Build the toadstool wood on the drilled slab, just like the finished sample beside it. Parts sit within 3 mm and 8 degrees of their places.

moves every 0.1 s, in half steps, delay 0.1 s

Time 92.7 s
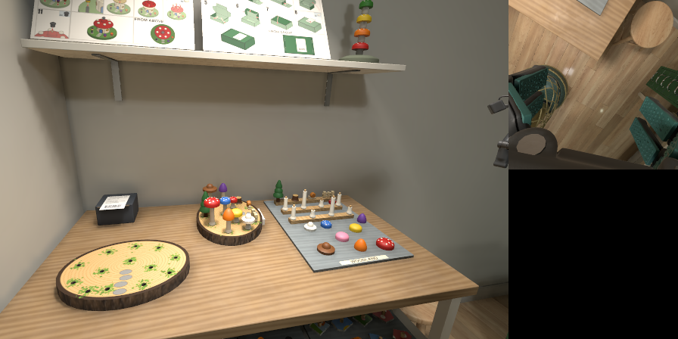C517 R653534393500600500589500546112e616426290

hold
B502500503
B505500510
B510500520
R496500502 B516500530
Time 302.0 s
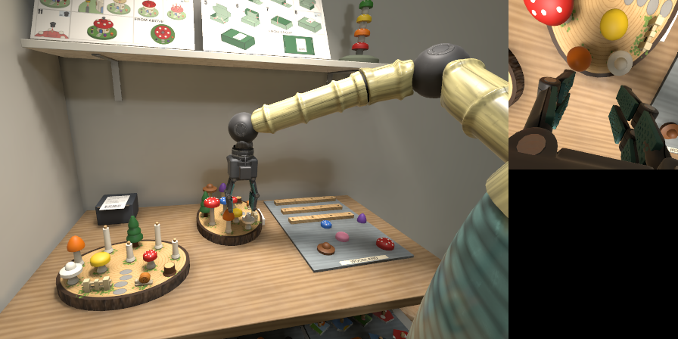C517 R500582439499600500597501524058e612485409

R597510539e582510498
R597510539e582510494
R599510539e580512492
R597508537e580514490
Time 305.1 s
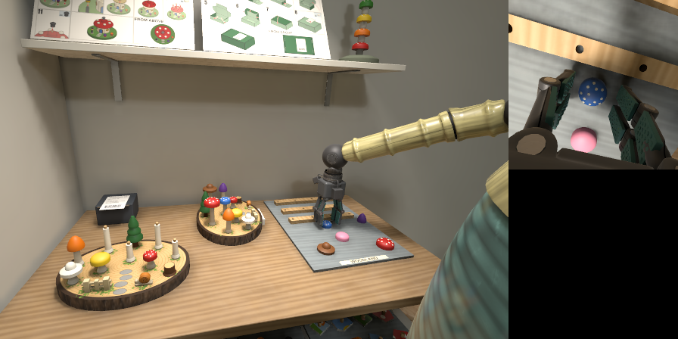C517 R572609467500600500597500524058e662504404

hold
R500500498
hold
hold
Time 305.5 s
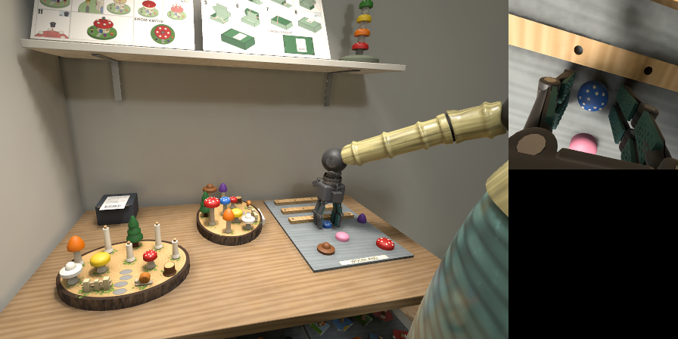C517 R572611467500600500597500524058e662504404

R498500500502500500460
R498500500500500500460e504506500
R500498498500500500460
R500498500500500500462
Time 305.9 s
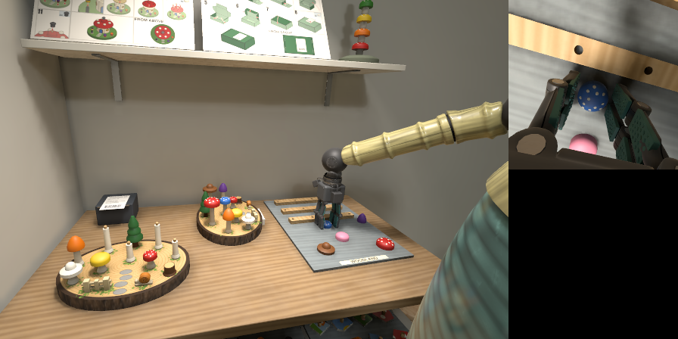C517 R572611467500600500597500524038e663505404

R500496500
R498482498
R496460498
R490436494e504478490
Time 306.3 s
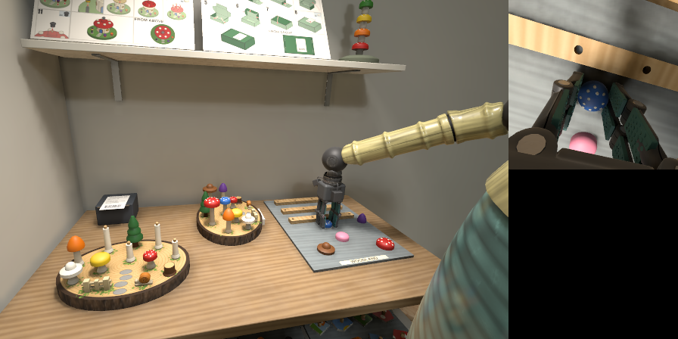C517 R572608467500600500597500524038e663503403

R478420489e498470490
R458416481e484462494
R439420472e470462499
R421440466e454464507
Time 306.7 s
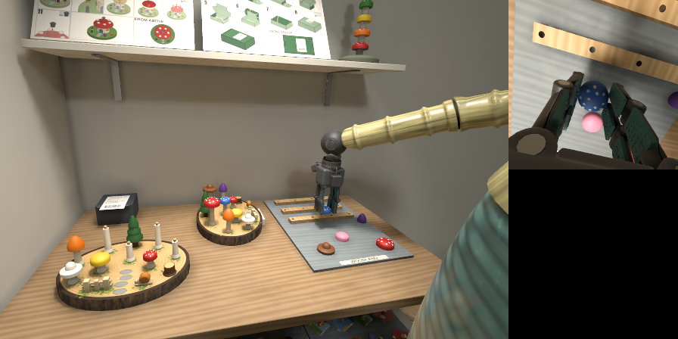C517 R565591464500600500597500524038e660495402

R409460462e440468512
R403478459e434474514
R401490455e430478516
R399494455e426482516
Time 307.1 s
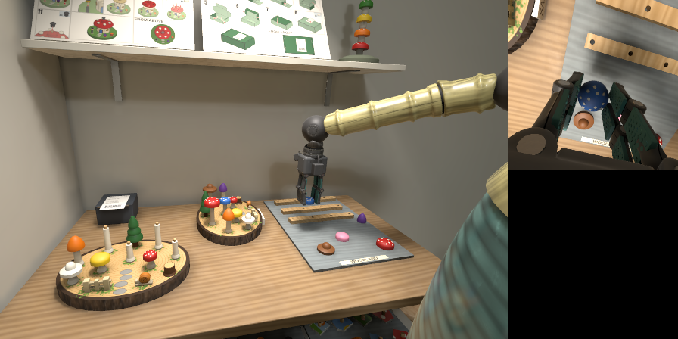C517 R546584456500600500597500524038e646489405

R399496455e424484516
R399498455e422486514
R401496457e420488512
R401496457e418490508
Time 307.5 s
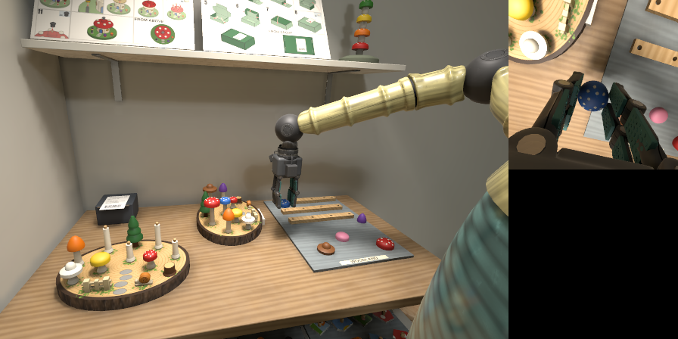C517 R523583446500600500597500524038e628486408

R401496455e416490506
R399496455e414492504
R401498457e414494502
R401498457e412496498
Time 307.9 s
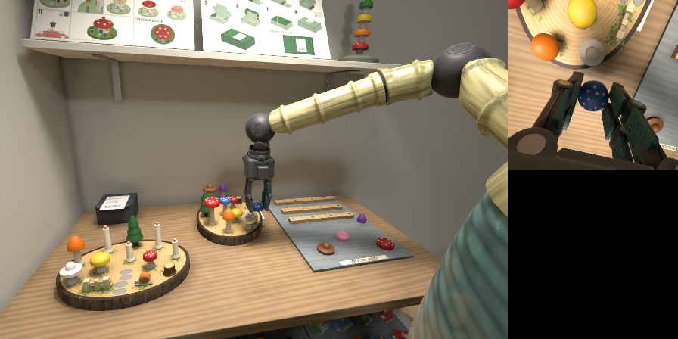C517 R502582437500600500597500524038e608484408

R401496455e412498496
R401496455e412502494
R401496455e410502490
R401498457e410506488
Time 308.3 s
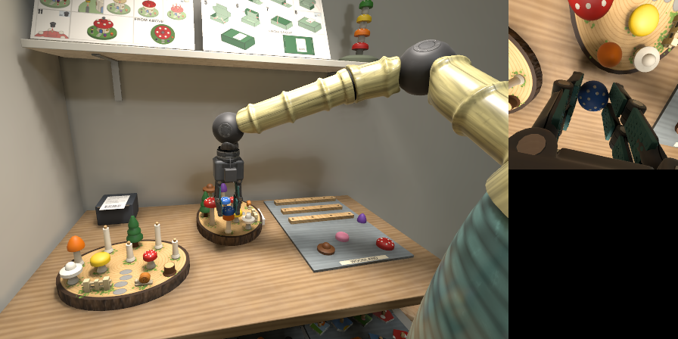C517 R480581427500600500597500524038e588484407

R401496457e410506484
R401496455e410508482
R401498455e411510478
R401498457e411512474
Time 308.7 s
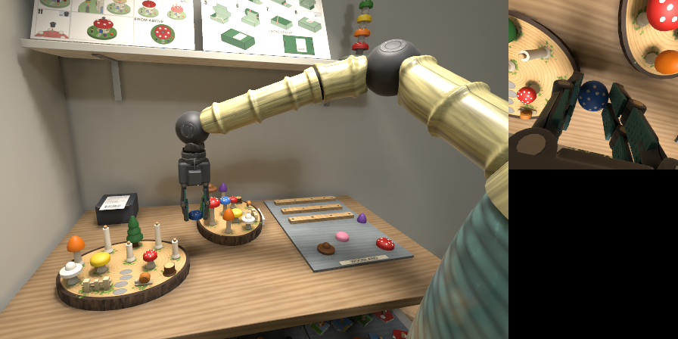C517 R458581418500600500597500524038e568486402

R401498457e411518472
R401502457e411522470
R403508457e413526468
R415518462e421530470
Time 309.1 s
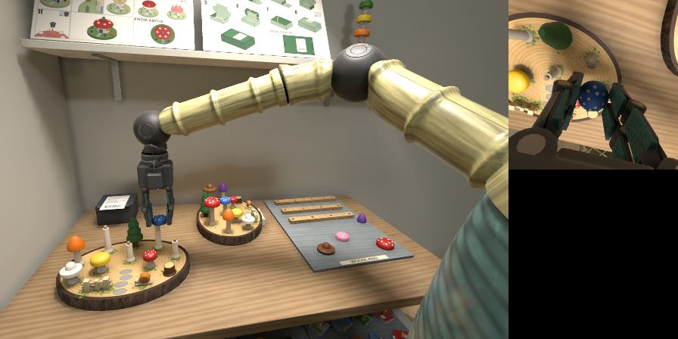C517 R436581408500600500597500524038e548491396

R431528468e433532474
R456532481e458528485
R482532494
R498520500
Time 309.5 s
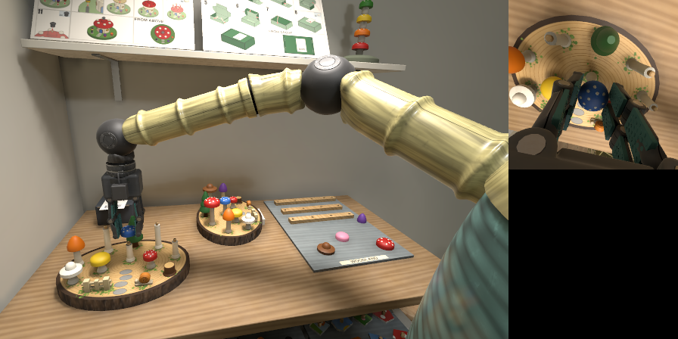C517 R423587402500600500597500524038e537497392

hold
hold
hold
R500500500
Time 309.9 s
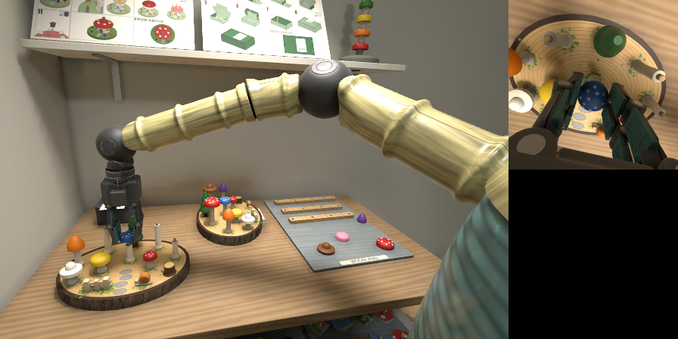C517 R423589402500600500597500524038e538497392

hold
hold
R502500500
hold
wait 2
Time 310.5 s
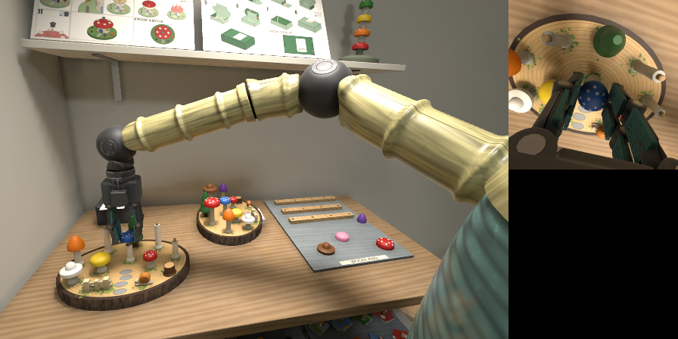C517 R423589403500600500597500524038e538497392

R500504500
R500510500
R500514500
R500514500
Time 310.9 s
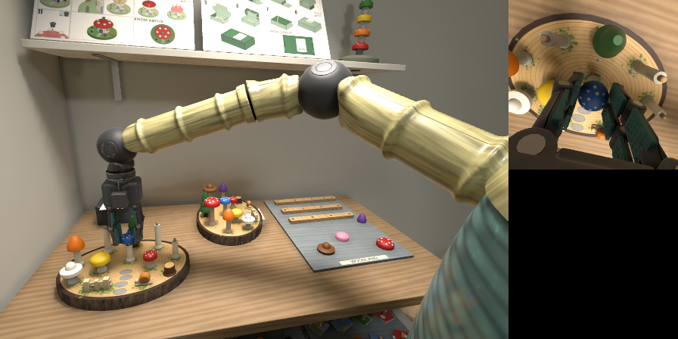C517 R423591403500600500597500524038e537498392

R500514500
R500514500
R500510500
hold
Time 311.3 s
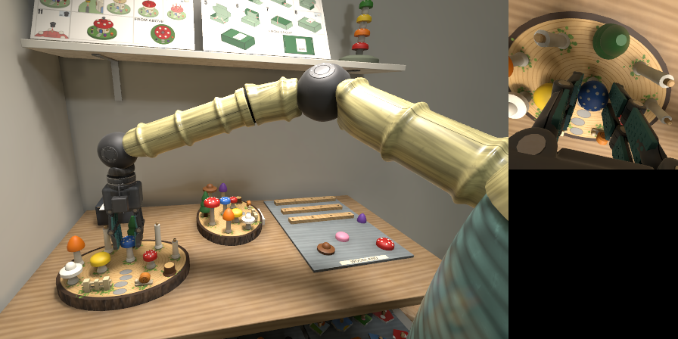C517 R423593403500600500597500524038e537499392

hold
R502506500500500500515
hold
hold
hold
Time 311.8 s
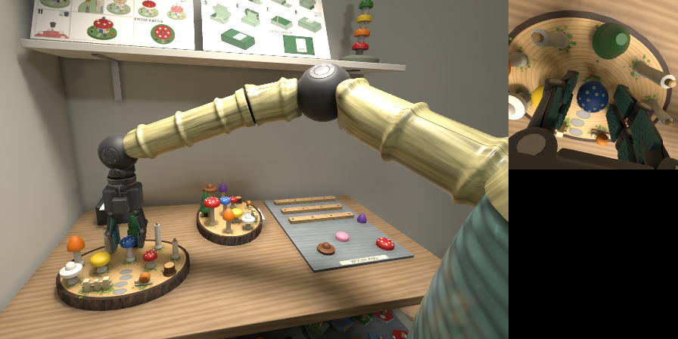C517 R423594403500600500597500524053e537499392

R500488498
R500468498e504490500
R502444500e510478498
R506424504e514464494
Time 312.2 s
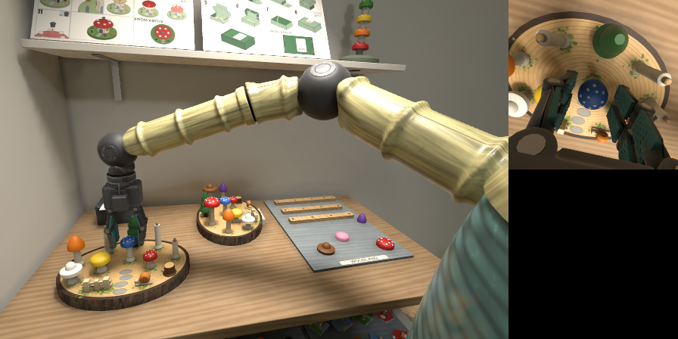C517 R423589403500600500597500524053e538496392

R528424511e534458503
R561440524500498498500e564458518
R589464536e583462530
R599486541498498500500e593472534
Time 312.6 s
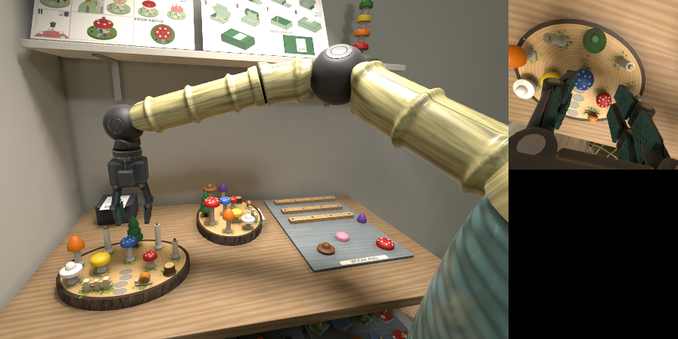C517 R432575406500600501597500525053e551487395

R599500541498496500500e593480534
R599508541e591488532
R601512541500496498500e591490528
R601514541e589496526
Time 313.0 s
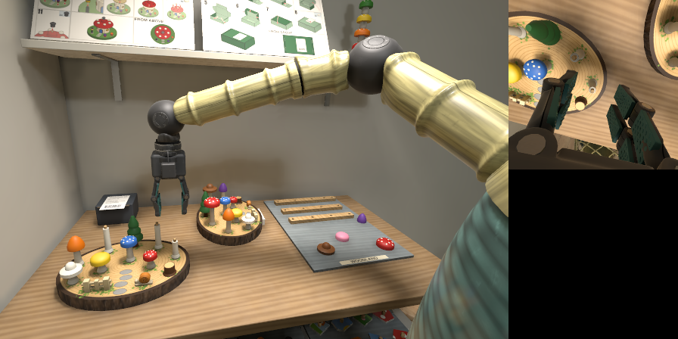C517 R454575415500600500596500527053e572483402

R599512541500496500500e589498522
R599512541e590498518
R601512541498496498500e590502516
R599512541e588504514
